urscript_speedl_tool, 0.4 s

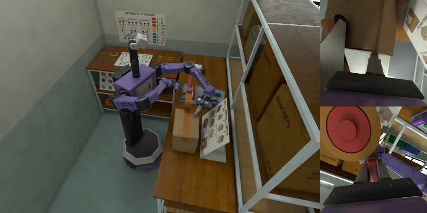R 225 946 1093, 96 14 -24, 12 58 80, 26. L 262 1054 935, -56 46 -70, 78 -2 -63, 0. Base. Camera 1276, -1 72 69, 100 1 0

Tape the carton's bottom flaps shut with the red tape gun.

speedl(in_tool([-0.053, 0.030, -0.008, -0.01, 0.01, 0.02]), a=5) # right
rq_move(255) # right
speedl(in_tool([0.000, 0.000, 0.000, 0.00, 0.00, 0.00]), a=5) # left
rq_move(255) # left
set_base([0.000, 0.000, 0.000])
